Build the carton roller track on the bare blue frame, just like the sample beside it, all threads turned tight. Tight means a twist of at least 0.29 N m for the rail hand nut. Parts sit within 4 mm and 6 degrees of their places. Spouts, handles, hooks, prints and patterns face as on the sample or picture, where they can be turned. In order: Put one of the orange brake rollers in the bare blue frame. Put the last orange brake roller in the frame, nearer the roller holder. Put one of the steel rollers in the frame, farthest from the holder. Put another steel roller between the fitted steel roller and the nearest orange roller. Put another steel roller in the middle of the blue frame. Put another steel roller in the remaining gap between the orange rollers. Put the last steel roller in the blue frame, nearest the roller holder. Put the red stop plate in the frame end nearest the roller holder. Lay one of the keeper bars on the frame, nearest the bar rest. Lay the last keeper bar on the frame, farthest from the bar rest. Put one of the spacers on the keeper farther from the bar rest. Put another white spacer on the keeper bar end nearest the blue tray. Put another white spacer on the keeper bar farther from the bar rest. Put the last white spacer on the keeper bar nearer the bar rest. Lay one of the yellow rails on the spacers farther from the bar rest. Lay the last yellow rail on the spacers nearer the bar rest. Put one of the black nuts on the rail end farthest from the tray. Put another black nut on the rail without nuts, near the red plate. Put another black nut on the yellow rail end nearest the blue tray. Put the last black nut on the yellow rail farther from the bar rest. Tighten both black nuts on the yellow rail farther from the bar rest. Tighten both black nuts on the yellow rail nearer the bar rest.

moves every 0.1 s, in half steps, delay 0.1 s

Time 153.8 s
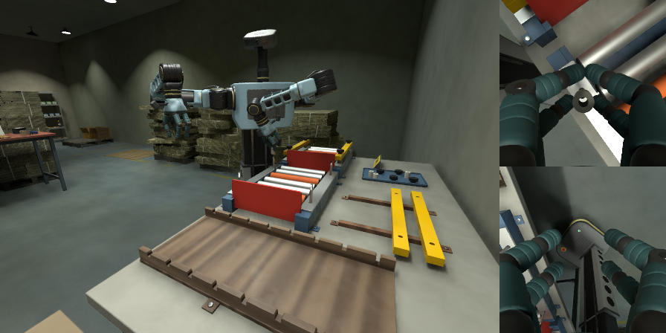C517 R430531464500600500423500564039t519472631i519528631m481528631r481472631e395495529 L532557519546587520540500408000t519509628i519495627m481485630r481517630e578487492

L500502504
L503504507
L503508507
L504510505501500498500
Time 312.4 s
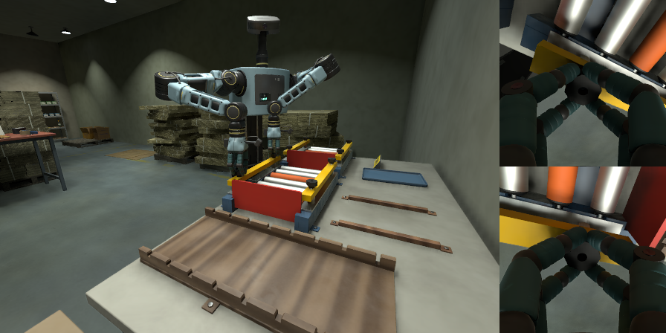C517 R489566449500600501465501406000t522497628i519511629m481509629r481490629e422486477 L530566518500600501487501401002t520507628i519489629m481491629r481510629e592468526

R501494503499566502500t497517491i500473484m500475485r500527484 L502496501498566499500
R501494503500566500500m500474484 L502496501497566501500
R501496503500566500500t497518489i500472483 L502496501499566502500
R501496503500566500500 L502496501499568502500
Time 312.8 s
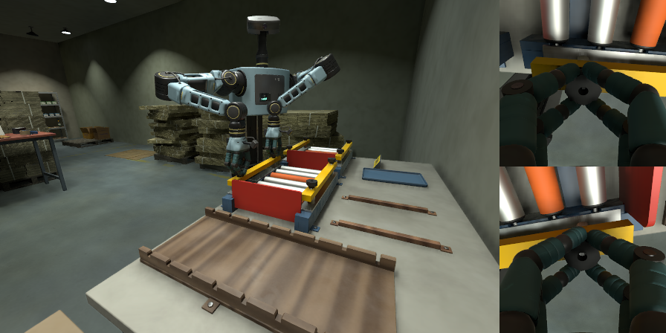C517 R489566449500600501429501430000t522496629i519511629m481510629r481490629e422486477 L530566518500600500447500415001t521507628i519490629m481491629r481510629e592468526

R501496503499566502500 L502496501498566499500
R501496503499564502500 L502496501498566499500
R501496503499564502500 L502496501498566499500
R501496503500566500500 L502496501499566502500
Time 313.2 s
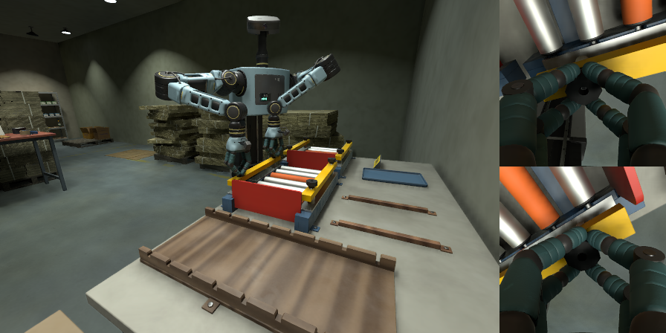C517 R489566449500600501410500457000t522496629i519511629m481510629r481490629e422486477 L530566518500600501422500437001t521507628i519490629m481491629r481510629e592468526

R501496503500566500500 L502496501499566502500
R501496503500566500500 L502496501499568502500
R501496503500566500500 L502496501498568499500
R501496503499566502500 L501496503498566499500
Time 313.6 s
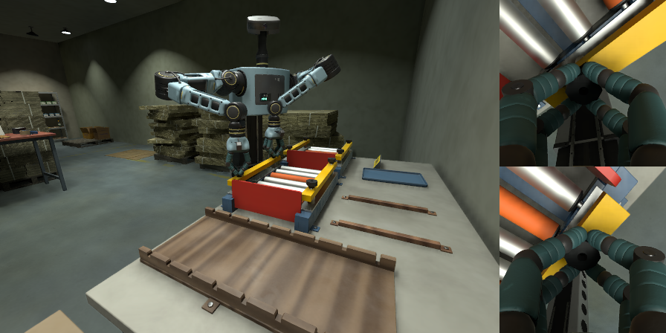C517 R489566449501600501400501498000t522496629i519511629m481510629r481490629e422486477 L530566518500600501403500475001t521507628i519490629m481492629r481510629e593468527

R501494503499566502500 L499496502497566501500
R501494503500566500500 L499496502499566502500
R501494503500566500500t496521487i500468479m500470480r500531479 L501496503499566502500t498481489i500532478m500532477r500467477
R501494503500564500500t496523485i500465475m500466476r500535475 L501496503500566500500t498482490i500531479m500531478r500468478
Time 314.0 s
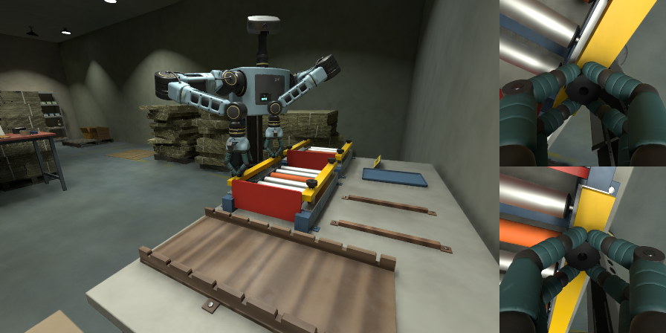C517 R489566449501600500407500536000t522497629i519511629m481510629r481490629e422485477 L530566518500600501401500513001t521507628i519490629m481492629r481510629e593468526

R501494503500564500500t496525482i500462471m500463471r500538471 L499496502500566500500t497479487i500535475m500535474r500464474
R501494503500564500500 L499496502500566500500t497483491i500529482m500529481r500470481
R499494502500566500500 L501496503499566502500t497484492i500528483m500528482r500471482e497494501
R499494502500566500500 L501496503499564502500t498481489i500532479m500532478r500467478
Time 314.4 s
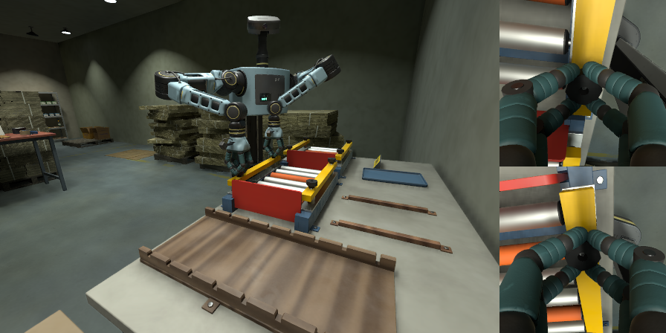C517 R489566449501600500423500564000t522497628i519511629m481510629r481491629e422485477 L530566518500600501411500545002t521508628i519489630m481491629r481510630e593469526

R499494502499566502500 L501496503499564502500t498478487i500535475m500535474r500464474
R499494502499566502500 L500496504500566500500t498482491i500529482m500529481r500469481
R499494502500566500500 L500496504500566500500t497483491m500528482r500470482
R499494502500566500500 L500496504500566500500
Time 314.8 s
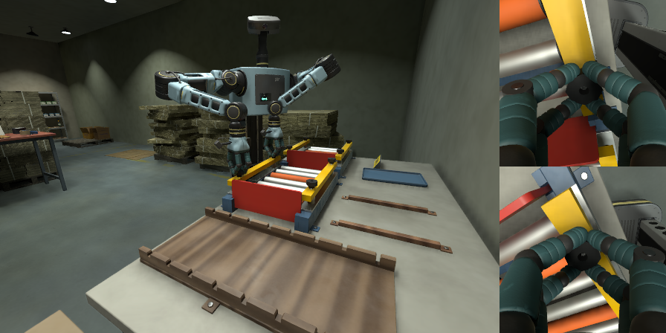C517 R489566449500600500457500590000t522497628i519511629m481510629r481491629e422486477 L530566518500600501437499578002t521507629i519489630m481492629r481511630e592468526

R499494502500566500500 L500496504499566502500r500470481
R499494502499566502500 L500496504499566502500
R499494502499566502500 L500496504497566501500
R499494502500566500500 L500496504498564499500
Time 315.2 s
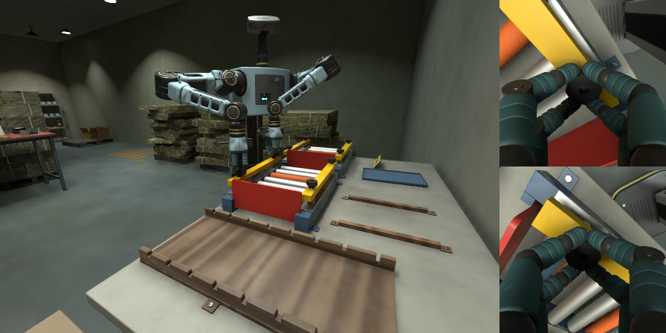C517 R489566449500600500493500600000t522497628i519511629m481510629r481491629e422486477 L530566517500600501471499596002t521507629i519489630m481491630r481511630e593468526

R499494502500566500500 L500496504500564500500
R498494503500566500500 L500496504500566500500t497480488i500533478m500532477r500466477
R500494504499566502500 L500496504500566500500t497481489i500532479m500532478r500467478
R500494504499566502500 L500496504499566502500i500533478m500532477r500466477
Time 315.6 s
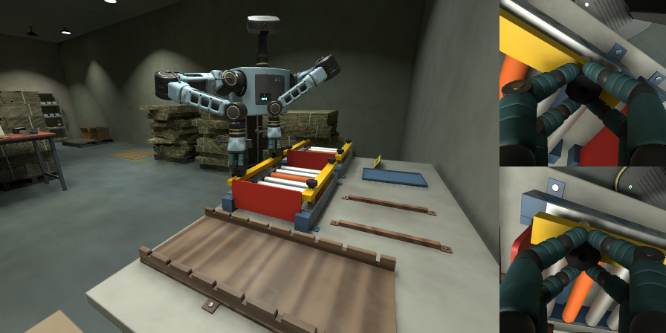C517 R489566449501600500531500595000t522497628i519511629m481510629r481491629e422485477 L530566517500600501508499600002t521507629i519489630m481491630r481510630e592468526

R500494504500566500500 L501496506499566502500t497483491i500529482m500529482r500470482
R500494504500566500500 L501496506499566502500r500470481
R500494504500558500500 L501496506500558500500m500529481
R500494504502546501500 L501496506500544500500t497480488i500533478m500533477r500466477
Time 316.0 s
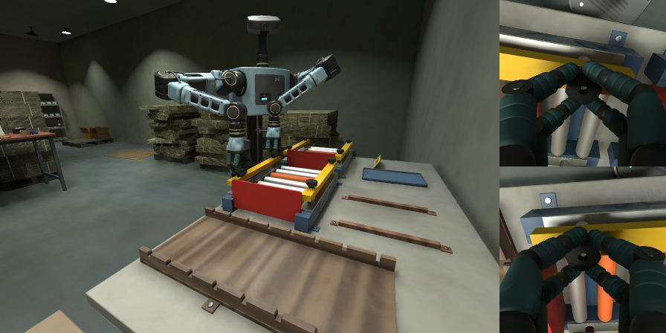C517 R489566449501600500563500578000t522497629i519511629m481510629r481491629e422485477 L530566517500600501544499590002t521507629i519489630m481491630r481510630e593469526

R500494504502534501500 L501496506500532500500t497478486i500537474m500536473r500463473
R500494504500528500500 L501496506500524500500t497475484i500539470m500539469r500460469
R500494504500524500500 L501496506500522500500
R501498506500494500500 L501498506500494500500i500539469
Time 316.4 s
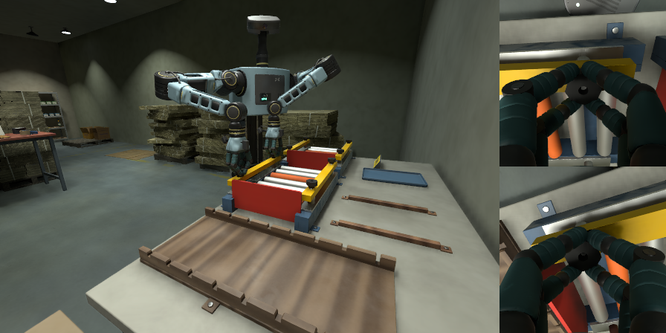C517 R489566449501600500574499567000t522497629i519511629m481510629r481491629e422486477 L530566517500600501557499582001t521506628i519489630m481492630r481510630e593469526

Li500540469
hold
hold
hold
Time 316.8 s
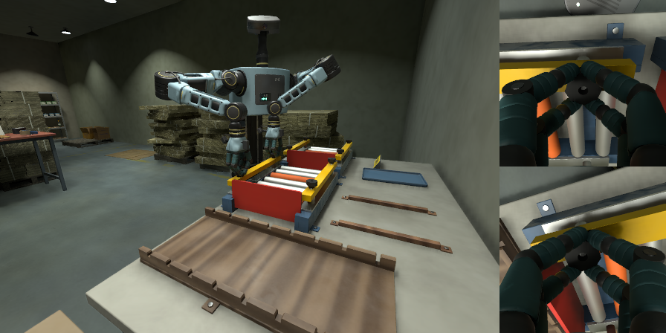C517 R489566449501600501571499571000t522497628i519511629m481509629r481491629e422486477 L530566517500600501555499584000t521506628i519489630m481492630r481509630e593469526

R500496504t497522485i500464474m500467475r500534475 L500498504500514500500
R500494504t497509493i500479488m500482489r500519489 L500496504500530500500
Rt497489501i500501499m500504500r500496500 L500496504500542500500
Rt497480503i500512502m500514502r500486502 L501496506500548500500
